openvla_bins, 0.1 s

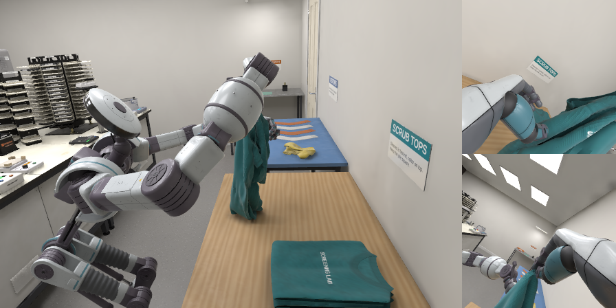R 77 -266 1173, 5 41 91, -4 -91 41, 0, tips 18 51 153, 31 61 154, 6 59 153. L 142 -85 1335, -11 58 -81, -99 2 15, 44, tips 21 -26 153, 30 -90 154, 6 -90 154. Base. Camera 763, -7 -94 -35

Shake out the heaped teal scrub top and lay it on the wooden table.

128 128 128 128 128 128 0 128 128 128 128 128 128 128 128 128 127 130 125 128 128 128 94 128 128 128 128 128 128 128 128 128 128 128 128
